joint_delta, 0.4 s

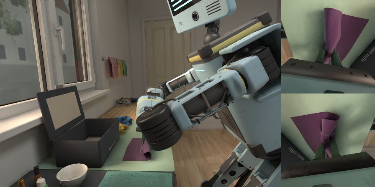R joints 88 31 -86 117 56 -75 -7, 421 -42 36, 16 26 -95, -99 -1 -17, 18. L joints 90 25 -87 113 56 -81 -3, 419 21 34, 16 -18 -97, 99 0 16, 20. Torso joints 408. Base. Camera 332 792 389, 13 -98 -14, -99 -13 -5

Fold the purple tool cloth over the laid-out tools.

R512475527382689487409497 L502477542381681483399496
